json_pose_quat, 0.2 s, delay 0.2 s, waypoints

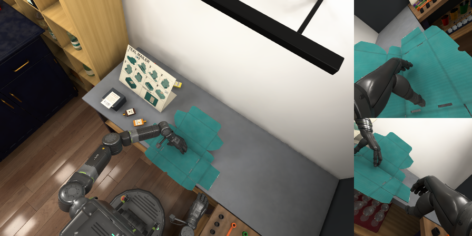R 377 -242 102, 50 10 -86, 86 6 51, 44, tips 15 17 125, 21 76 126, 4 77 125, -12 77 121, -27 78 109. L 557 46 35, -1 0 -100, -16 99 0, 96, tips 15 12 123, 21 -106 124, 4 -106 125, -13 -107 122, -27 -101 104. Base. Camera 206 -93 1374, 36 18 -91, 61 -79 8
{"right": {"position": [0.377, -0.242, 0.102], "rotation": [0.155, 0.653, 0.710, 0.213], "gripper": 0.044, "thumb": [0.015, 0.017, 0.125], "index": [0.021, 0.076, 0.126], "middle": [0.004, 0.077, 0.125], "ring": [-0.012, 0.077, 0.121], "little": [-0.027, 0.078, 0.109]}, "left": {"position": [0.557, 0.046, 0.035], "rotation": [0.005, 0.081, -0.997, -0.001], "gripper": 0.096, "thumb": [0.015, 0.012, 0.123], "index": [0.021, -0.106, 0.124], "middle": [0.004, -0.106, 0.125], "ring": [-0.013, -0.107, 0.122], "little": [-0.027, -0.101, 0.104]}, "base": [0.000, 0.000, 0.000]}

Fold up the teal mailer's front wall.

{"right": {"position": [0.382, -0.146, 0.067], "rotation": [0.170, 0.548, 0.770, 0.280], "gripper": 0.041, "thumb": [0.015, 0.019, 0.124], "index": [0.021, 0.074, 0.125], "middle": [0.004, 0.075, 0.126], "ring": [-0.012, 0.075, 0.121]}, "left": {"position": [0.556, 0.046, 0.009], "rotation": [0.003, 0.084, -0.996, 0.001], "ring": [-0.012, -0.107, 0.122], "little": [-0.028, -0.104, 0.102]}}
